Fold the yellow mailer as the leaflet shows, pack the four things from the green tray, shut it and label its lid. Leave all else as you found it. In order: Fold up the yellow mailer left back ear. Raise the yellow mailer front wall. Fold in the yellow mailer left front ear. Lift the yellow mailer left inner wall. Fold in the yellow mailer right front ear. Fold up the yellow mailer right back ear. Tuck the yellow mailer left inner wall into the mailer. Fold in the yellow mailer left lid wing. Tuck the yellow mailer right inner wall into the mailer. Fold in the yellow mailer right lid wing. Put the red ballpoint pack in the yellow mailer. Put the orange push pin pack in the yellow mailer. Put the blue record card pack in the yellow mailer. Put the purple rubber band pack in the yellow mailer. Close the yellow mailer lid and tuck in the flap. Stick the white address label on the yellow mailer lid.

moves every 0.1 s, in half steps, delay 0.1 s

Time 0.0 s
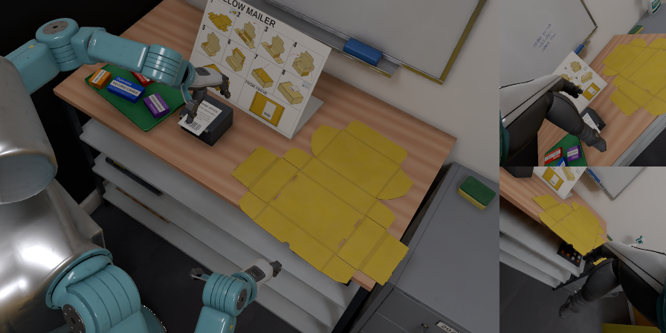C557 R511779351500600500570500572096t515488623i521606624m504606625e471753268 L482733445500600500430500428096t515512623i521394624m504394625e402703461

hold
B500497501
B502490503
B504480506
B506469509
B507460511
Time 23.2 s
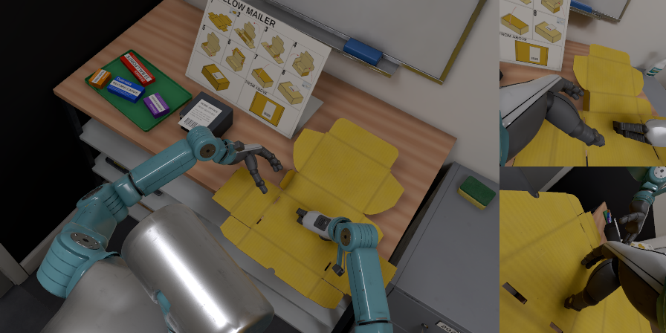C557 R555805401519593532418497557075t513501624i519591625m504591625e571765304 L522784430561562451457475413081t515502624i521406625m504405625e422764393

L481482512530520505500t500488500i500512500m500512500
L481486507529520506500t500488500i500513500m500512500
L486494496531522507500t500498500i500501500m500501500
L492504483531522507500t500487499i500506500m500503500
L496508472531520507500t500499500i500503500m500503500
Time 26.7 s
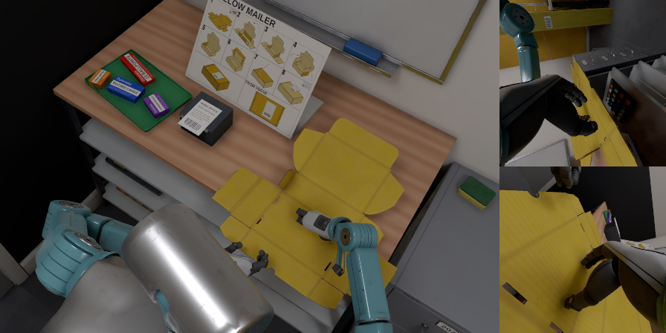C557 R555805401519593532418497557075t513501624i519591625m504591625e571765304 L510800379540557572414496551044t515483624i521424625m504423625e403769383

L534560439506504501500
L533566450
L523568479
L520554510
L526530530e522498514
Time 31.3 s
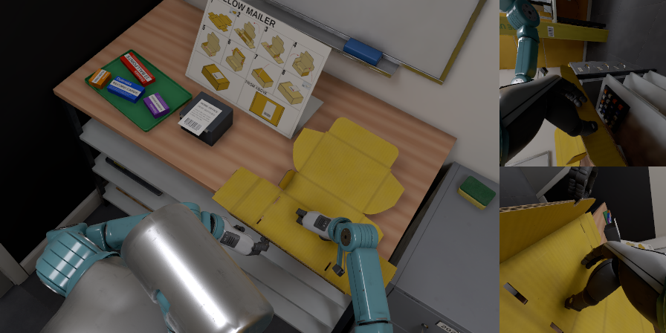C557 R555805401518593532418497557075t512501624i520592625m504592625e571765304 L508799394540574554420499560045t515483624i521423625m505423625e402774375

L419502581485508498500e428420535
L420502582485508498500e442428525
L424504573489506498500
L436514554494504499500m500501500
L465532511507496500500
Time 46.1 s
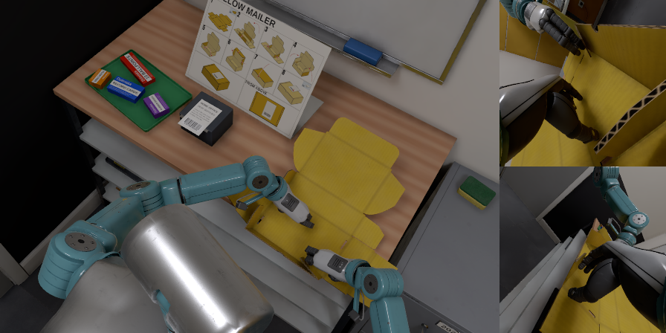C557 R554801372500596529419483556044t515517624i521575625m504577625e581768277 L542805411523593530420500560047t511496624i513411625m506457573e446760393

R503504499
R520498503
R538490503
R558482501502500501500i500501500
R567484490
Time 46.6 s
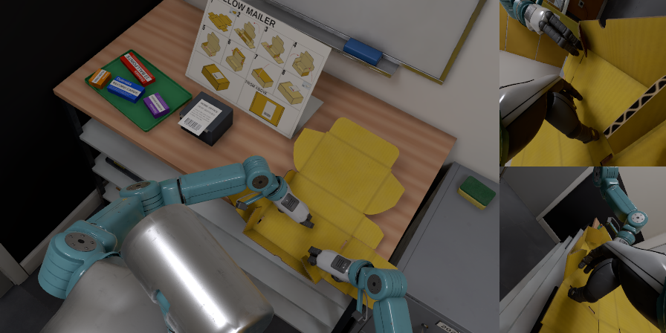C557 R559799371500596530419483556045t515517624i522578626m504577625e582767276 L542805411523593530420500560047t511496624i513410625m506457573e446760393

R567492471i500499500
R551498471
R526502485
hold
hold
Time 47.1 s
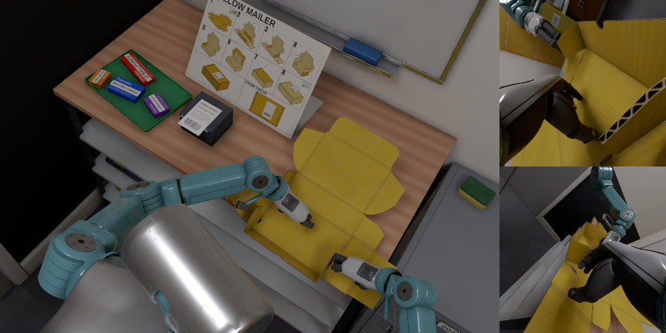C557 R571798366500595531419482556045t515517624i521577626m504577625e586763271 L542805411523593530420500560047t511496624i513411625m506457573e446760393

hold
R528482482499500502500t501495500i500505500m500506500
R552466466497504505500t501489500i500511500m500511500
R548474480493512515500t500484500i500515500m500515500
R526494504491520522500t500483500i500517500m500517500
R515502517489524526500t500483499i499514500m500517500
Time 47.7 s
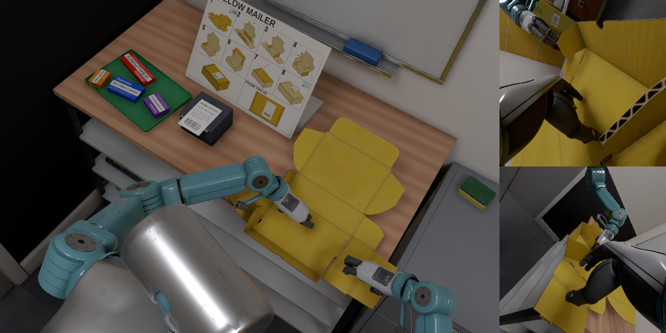C557 R578793362496596528422479560065t515507625i522588626m504587625e588759268 L542805411523593530420500560047t511496624i513411625m506457573e446760393

R514502516489526526500t500487498i499510499m501513499
R515502514489526526500i500507498
R514502516489524526500m500503500
R515502517489524526500
R515504514489526526500
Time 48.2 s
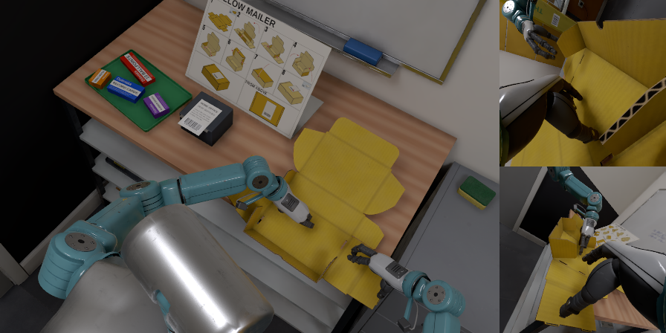C557 R581793365478595521445470578096t515488623i521603625m504606625e587761271 L542805411523593530420500560047t511496624i513411625m506457573e446760393

R515504514489526526500
R514504516489524526500
R514504516489524526500
R515504514490526524500
R515504514490526524500
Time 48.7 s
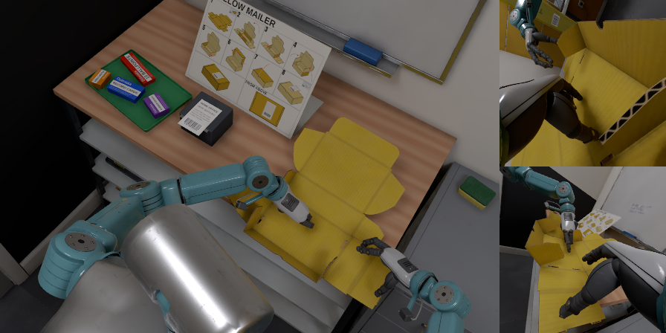C557 R584793368460590518472469591096t515488623i521603625m504606625e586762274 L542805411523593530420500560047t511496624i513410625m506457573e446760393

R513504513489524526500
R515504514490524527500
R515504514490526527500
R513506513489526526500i500503499
R513506513489524526500
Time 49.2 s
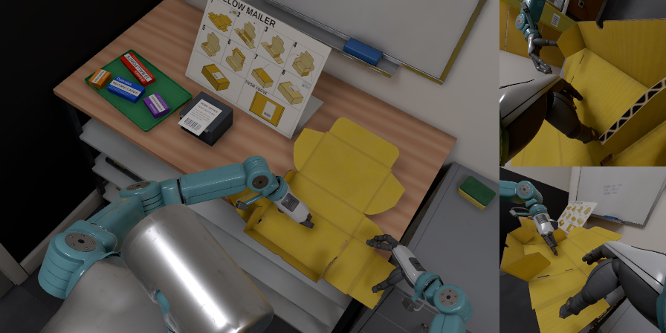C557 R587793372443580521502475597096t515488623i521603625m504606625e585763275 L542805411523593530420500560047t511496624i513411625m506457573e446760393

R513506513489524526500
R513504513489524526500
R513506513489524526500
R514506511489526526500
R514506511489526526500
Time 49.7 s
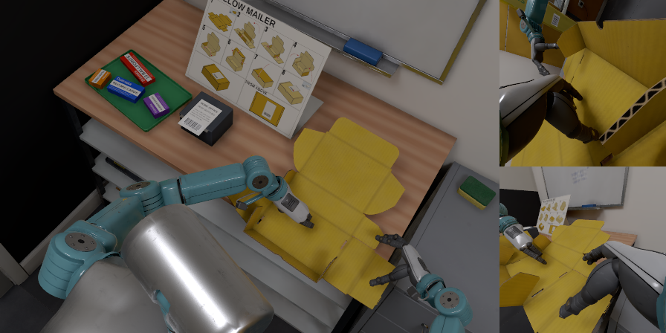C557 R590793375431567528528489595096t515488623i521604625m504606625e584764276 L542805411523593530420500560047t511496624i513410625m506457573e446760393

R513504513489524526500
R511504512489524526500
R511506512489524526500
R511506512489526526500
R511506512489526526500
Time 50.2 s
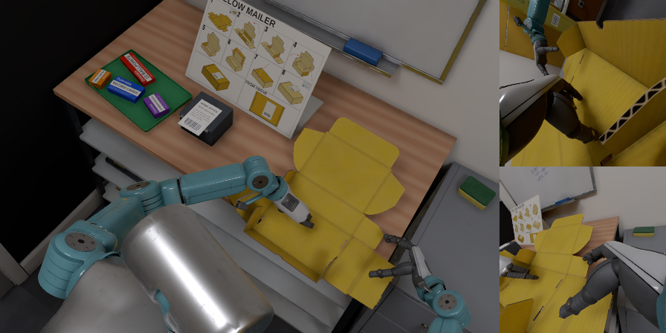C557 R593794378424552539550509586096t515488623i521605625m504606625e584764276 L542805411523593530420500560047t511496624i513410625m506457573e446760393

R511504512490524524500
R513504513490524524500
R511504512489524526500
R509506515489524526500
R496518528492516516500
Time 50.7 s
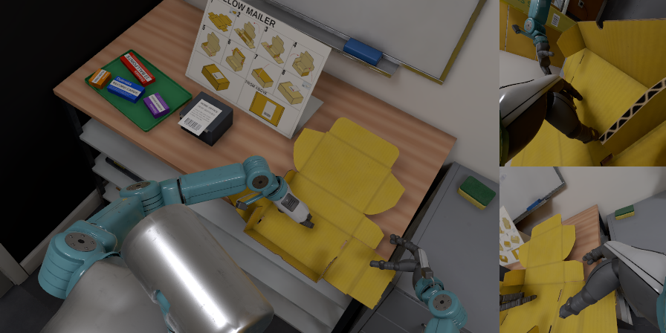C557 R596794382424538552564531571096t515488623i521605625m504606625e583765275 L542805411523593530420500560047t511496624i513410625m506457573e446760393

R480528544495508508500
R462520549498504503500e490506531
R450502542498502499500
R454472516494500491500
R457450497488500485500
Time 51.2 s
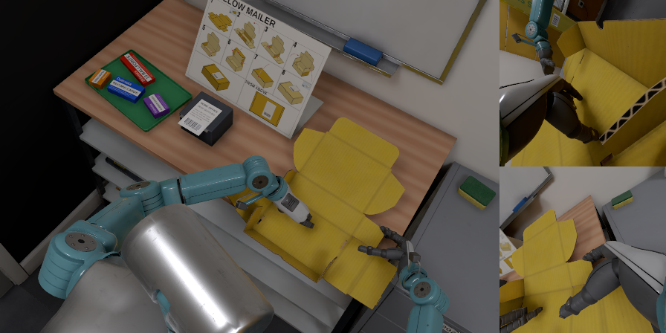C557 R589797391425534557567539563096t515488623i521606624m504606625e581766281 L542805411523593530420500560047t511496624i513411625m506457573e446760393

R447448498485498483500
R440456510484498481500i499497501
R439470526486500482500
R440482540488500485500i500501499m502498500
R449504551492498490500m502497500
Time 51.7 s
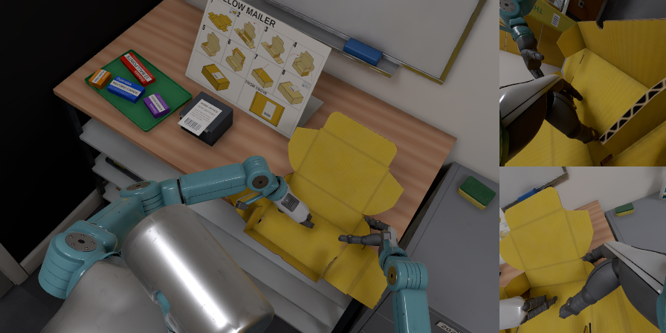C557 R576786393433553552573536558096t515488623i521603625m503608625e585762281 L542805411523593530420500560047t511496624i513411625m506457573e446760393

R461524558496498495500
R478544554m501497501
R490552546m501499501
R497536527
hold
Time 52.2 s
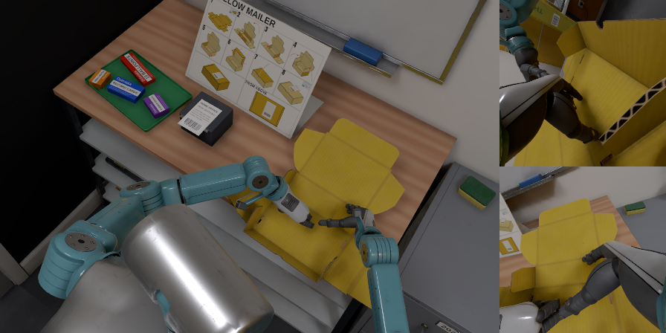C557 R567793406435558549574534557096t515488623i521601626m505604625e578764295 L542805411523593530420500560047t511496624i513411625m506457573e446760393

R501504503m499501500
R503500499m499502500
R508480484
R515460465m499502500
R530462455502500501500
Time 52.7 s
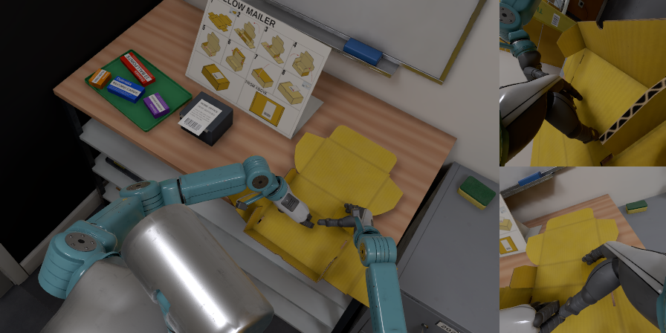C557 R567792405435558549575534557096t515488623i521601626m505605626e578764295 L542805411523593530420500560047t511496624i513411625m506457573e446760393

R543476454504500505500
R554490456505500508500
R556496459505498508500e527484453
R536500476
R514502492
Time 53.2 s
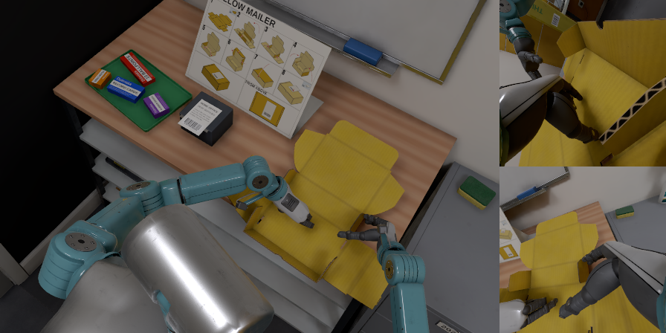C557 R580786392433554551573535559096t515488623i521602626m504607626e586760281 L542805411523593530420500560047t511496624i513411625m506457573e446760393

hold
hold
hold
hold
hold
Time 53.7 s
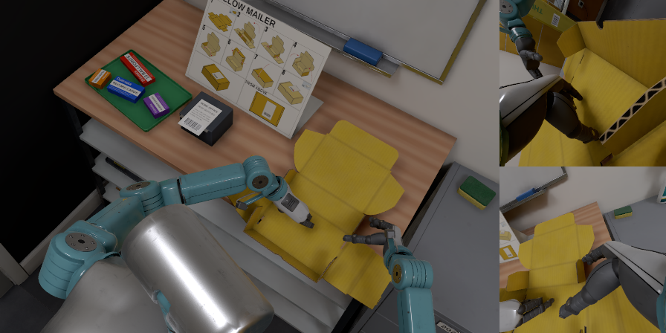C557 R580786392433554551573535559096t515488623i521602626m504607626e587760280 L542805411523593530420500560047t511496624i513410625m506457573e446760393

hold
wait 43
R498502511515496507500
R494504520528492512500
R493504522534492514500
R493502522534492514500
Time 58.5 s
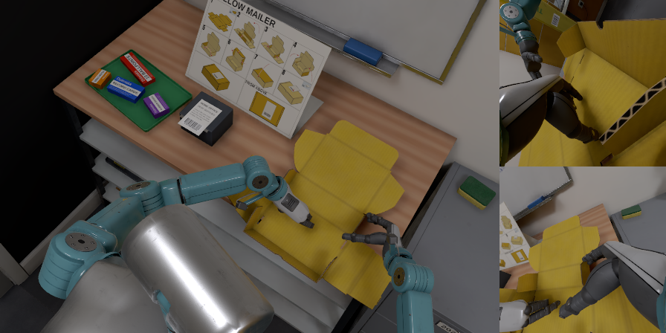C557 R579786394428543555568531566096t515488623i521602625m504607626e585762280 L542805411523593530420500560047t511496624i513410625m506457573e446760393

R493504522535490512500
R495504523535492512500
R496510521530492512500
R496516518527492510500
R495528508517496506500
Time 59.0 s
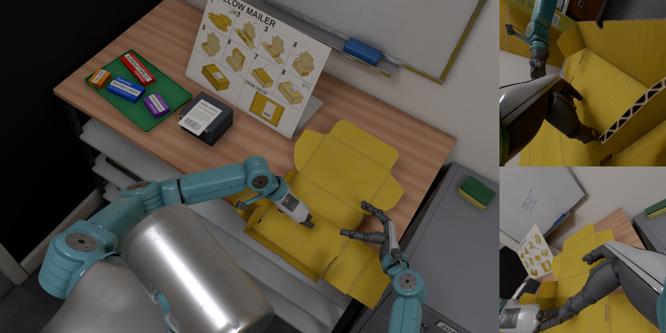C557 R577786400420516558560517578096t515488623i521602625m504607626e576771285 L542805411523593530420500560047t511496624i513410625m506457573e446760393

R492534497
R488520485
R482504477
R478492475
R476488474m500499500
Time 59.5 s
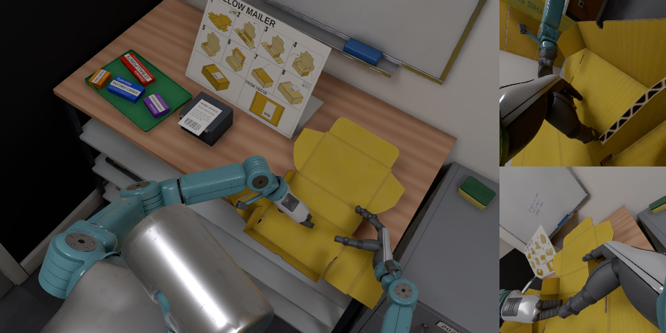C557 R573789397419512558559513580096t515488623i521603625m505608625e570775285 L542805411523593530420500560047t511496624i513410625m506457573e446760393

R475490472
R474496470m498497500
R474500470
R474504470m497496500
R472510469
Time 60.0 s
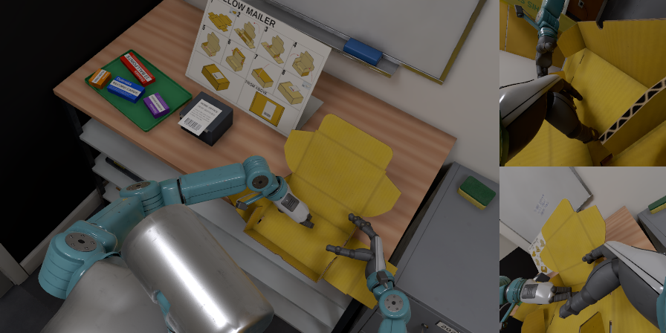C557 R566786388419512558559512580096t515488623i521603625m506607625e570777272 L542805411523593530420500560047t511496624i513410625m506457573e446760393

R473516471
R476522478500502500500m496498501
R479526485504506498500
R483530494507508497500
R490530501505506496500m495500500
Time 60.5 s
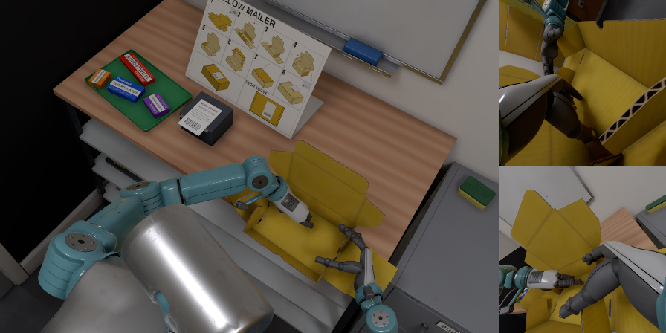C557 R561789383422512561562508578096t515488623i521603625m506605625e567779265 L542805411523593530420500560047t511496624i513410625m506457573e446760393

R493528503501504498500
hold
Rt495500500m493499500
Rt493501500
Rt492501500
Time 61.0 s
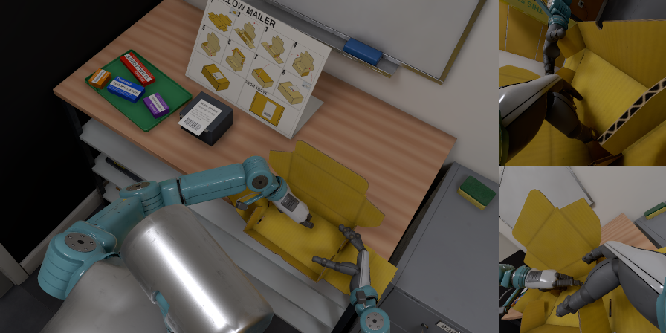C557 R560790383424512564565502576096t520487623i521603625m507606625e562782265 L542805411523593530420500560047t510496624i513410625m506457573e446760393

Rt496517501
Rt497518502m492499501
hold
Rt496506499
Rt496507499
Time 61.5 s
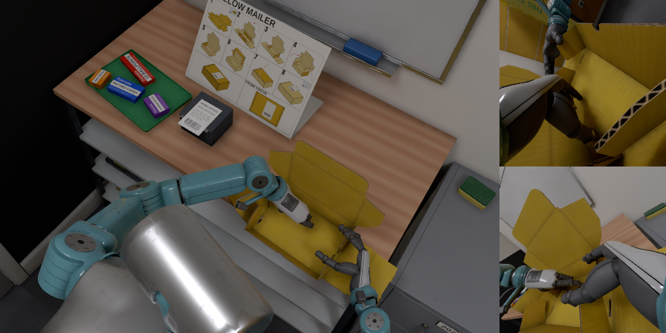C557 R560790383424512564565502576085t521505625i521603625m507607626e562782265 L542805411523593530420500560047t510496624i513410625m506457573e446760393

Rt496508498
Rt497509498
hold
hold
hold
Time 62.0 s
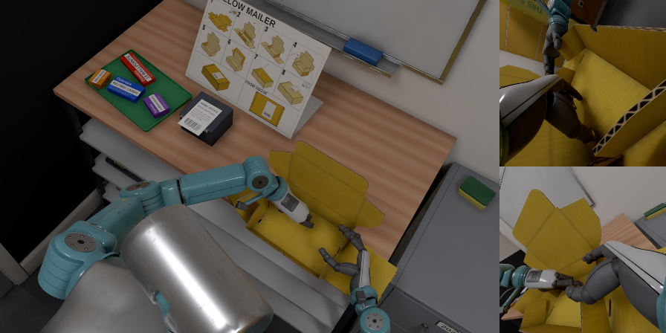C557 R560790383424512564565502576073t521516623i521603625m507607626e562782265 L542805411523593530420500560047t510496624i513410625m506457573e446760393

R499524506503498499500
R500528512510500492500
R499530513515502488500
R500532512515502488500i500502499
R499532506
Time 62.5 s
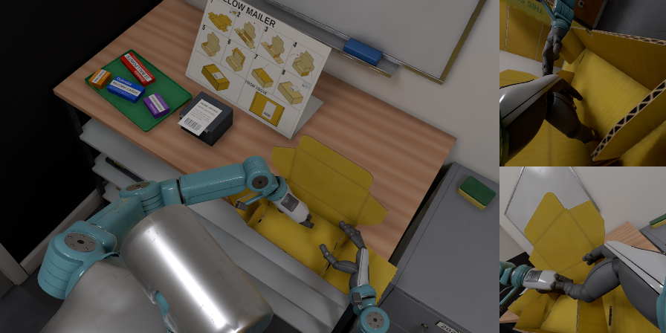C557 R561791386426512566565487575069t528521622i521603625m503606626e554785270 L542805411523593530420500560047t510496624i513410625m506457573e446760393

R497530501501500498500
Ri500503499
hold
Rt490501503
Rt490509503
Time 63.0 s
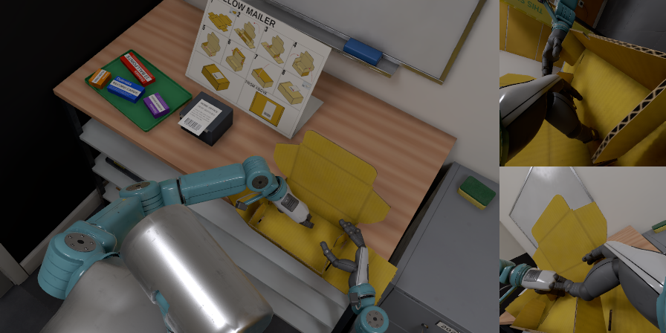C557 R561791387427512567565485574066t529524622i521603625m504607626e554785271 L542805411523593530420500560047t510496624i513410625m506457573e446760393

hold
Rt492505501
Rt493502501
Rt494502501
Rt495502501
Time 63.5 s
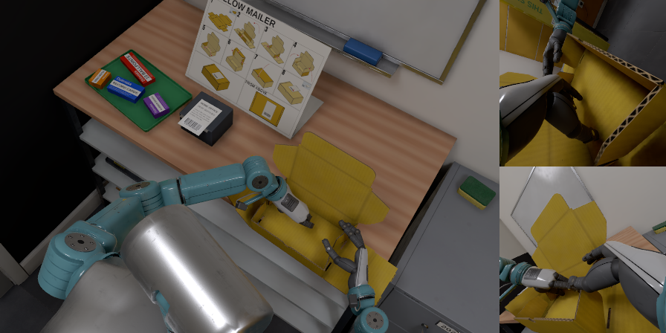C557 R560792386427512567565483574053t524537624i521603625m505607626e553786271 L542805411523593530420500560047t510496624i513410625m506457573e446760393

hold
hold
hold
L487490490t505502500
L478458479i503498501
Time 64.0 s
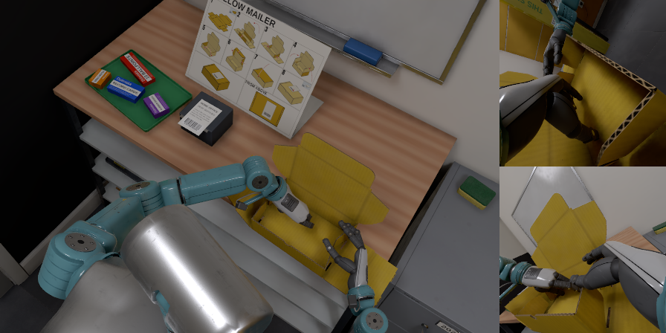C557 R560792386427512567565483574050t523540625i521603625m505607626e552786271 L542805411522593530420500560047t511496625i513410625m506457573e446760393

L474430477t502503500i501498501m500500501
L467426477t500503500i500497500m500500502
L463428477
L464436478t500501500
L478462486
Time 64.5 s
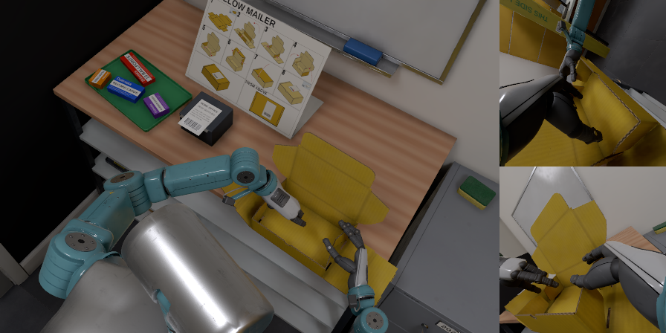C557 R560792386427512567565483574049t523540625i521603625m506607626e552786271 L533787404522593529420500560053t515500625i515406625m506457574e438758398

L493490496
hold
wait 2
Rt499492502i500501500m500500501 L502502501
Rt498487503m500500501
Rt497482503m499500500
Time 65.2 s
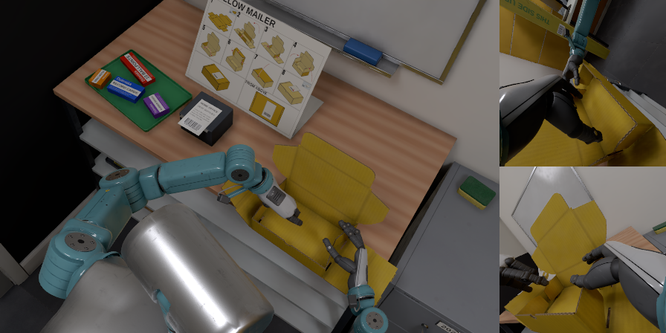C557 R560792386427512567565483574050t523539625i521603625m506607626e552786271 L531784402522593529420500560053t515500625i515406625m506457575e435756399

Rt495481502
Rt493484501i500499500
Rt492490500m497498500
hold
hold
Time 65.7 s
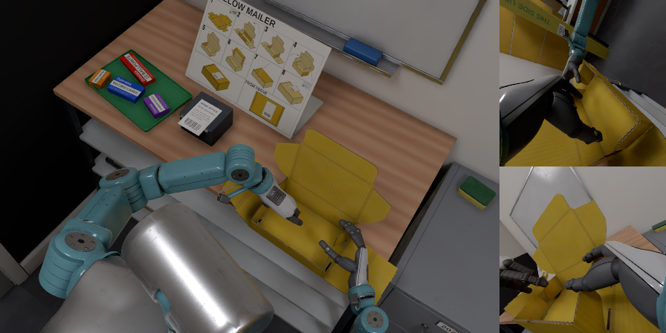C557 R561792387426512567565484574065t526526627i521603625m509608626e553786271 L531784403522593529420500561053t515500625i515406625m506457575e435756399

hold
hold
L464486524495504490500t500495500i500505500
L424472547488510478500t500490500i500511500
L405466558485512474500t500489500i500512500
L409470559485512474500t500490500i500511500
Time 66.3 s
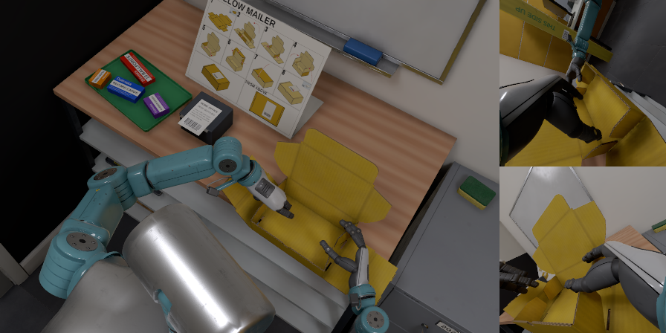C557 R561792387426512567565485574064t526526627i521603625m509608625e553786271 L523781407530592524423509563046t515495625i515412625m506457575e426756399

L413486564484512473500t500490500i500510500
L415504567482514472500t500492500i500505500
L416518570482514472500t500498500i500503500
L419526570482514472500t500498500
L426538565485514474500t501496499i501508499m500500499
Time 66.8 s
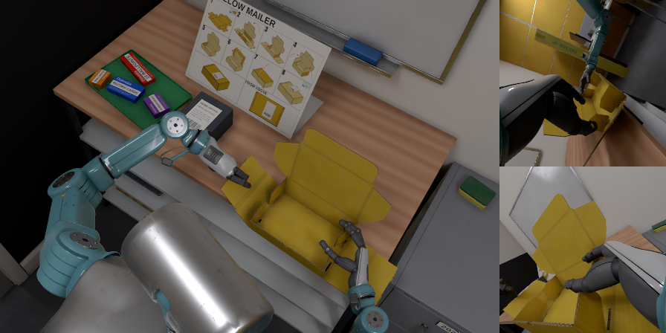C557 R561792387426512567565485574064t526526627i521603625m509608625e553786271 L500778423555584505437537568027t515482625i515424626m506457575e407756396

L437550555489512479500t500499500i500501500m500500499
L465562530493508489500m500499500
L496566507t500501500m500500501
L525540483
L543506468e498510492
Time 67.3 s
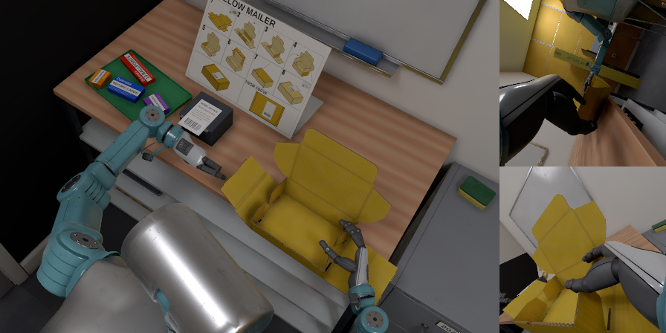C557 R561792387427512567565485574064t526526627i521603625m509608625e553786271 L487791434568573493450553568025t515481625i515426626m506456574e413759396

L551480464
L551468464
L552464462
L553466460
L554472458
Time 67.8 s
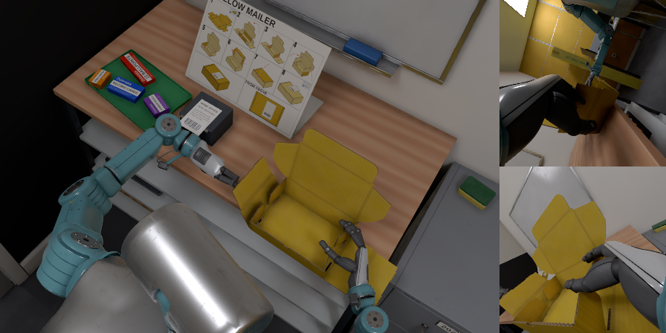C557 R561792387426512567565485574064t526526627i521603625m509608625e553786271 L500786425567574493449552569024t515481624i515426626m506457575e413761394

L554480458
L551490464
L545498469
L538510474
L531522477e513508494
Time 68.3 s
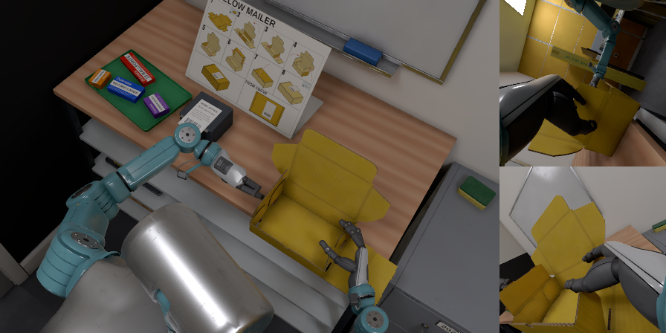C557 R561792387426512567565485574064t527526627i521603625m509608625e553786271 L514782414567574493449552569023t515481624i515428625m506457575e418764392

L525534483i499497500
L516540489i500497500
L509530494i500498500
hold
hold
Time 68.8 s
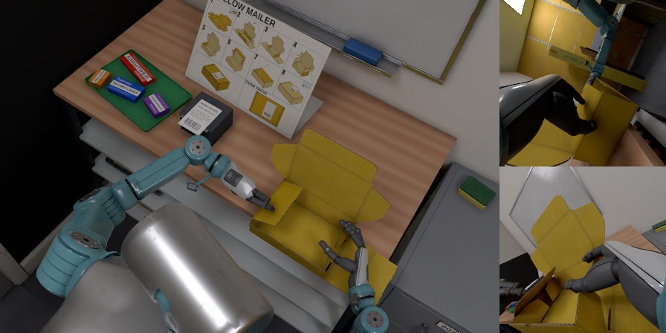C557 R561792387426512567565485574064t526526627i521603625m509608625e553786271 L519788410567574493450552569025t515481624i514424625m506457575e421766391

Li501501500
Rt494516497 Li501502500
Rt493525494
R498520496 Li501502500
Rt497506498m496499500
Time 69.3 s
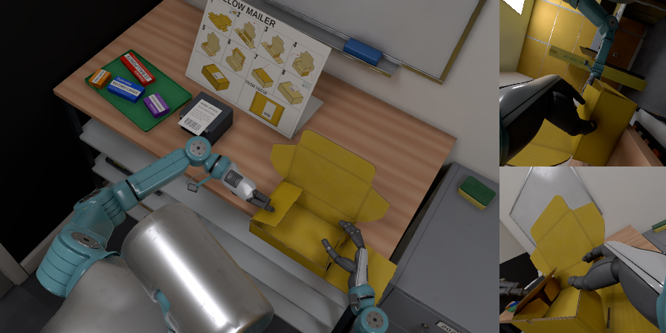C557 R560792386426512567565484575050t524540624i521603625m510608625e553786271 L519789410567574493450552569025t515481624i515425625m506457575e421766390

Rt500494502m495502500
Rt501491503m495504499 Li501502500
Rt500491503m495505499
hold
hold
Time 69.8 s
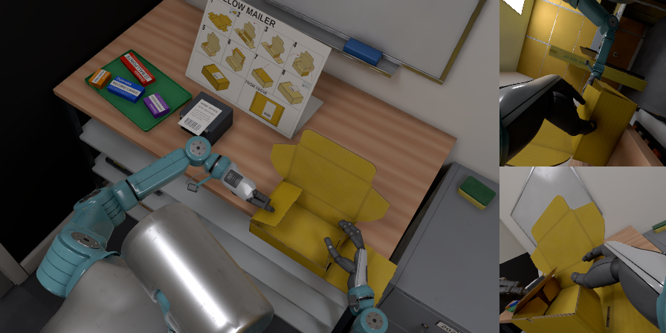C557 R560793386427512567565484574048t525544623i521603625m511613624e552786271 L519789410567574493450552569025t515481624i515425625m506457575e421766390

hold
Ri500496500m493495501
Ri500495501m492482503 Li501502501
Ri500496500
Rm493490501
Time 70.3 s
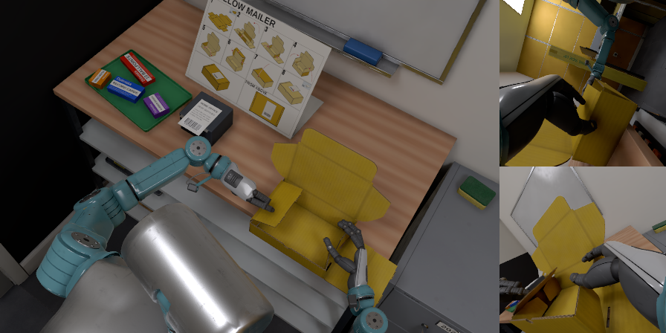C557 R560793386427512567565484574047t526542624i521599625m510609624e552786271 L519789410567574493450552569025t515481624i515425625m506457575e421766390

Rt497496501m493501500 Li501502500
Rt497495501m494506499
Rt498494501m494506499 Li500502499
hold
hold
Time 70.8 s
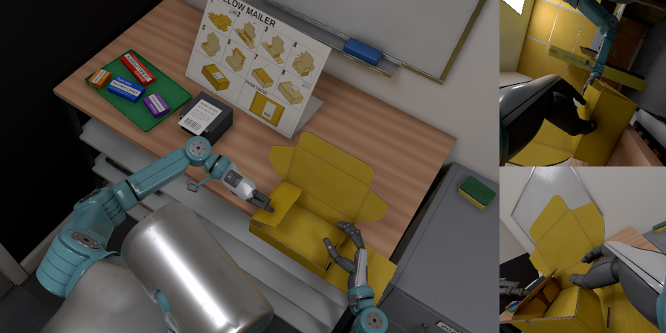C557 R560792386427512567565483574046t526541624i521597625m508608624e552786271 L519789410567574493450552569024t515481624i516426626m506457575e421766390

hold
R502518501498500503500
R505520503502500501500
R506522506503500499500 Li500501500
R504522505503500499500
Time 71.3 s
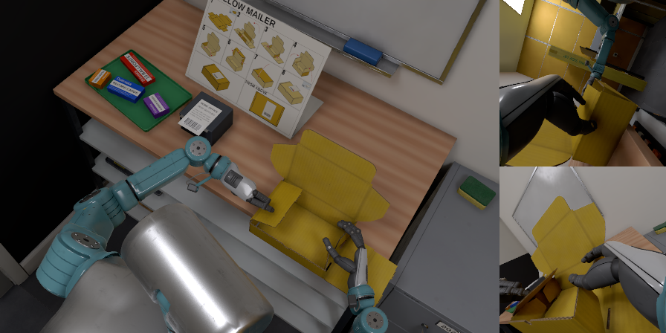C557 R561793387427511567565481574048t527539624i521597625m508609624e551786273 L519789410567574493450552569024t515481624i515426625m506457575e421766390

R503520502
hold
Li501501500
hold
Ri500492500m496493501
Ri500488500m496482501
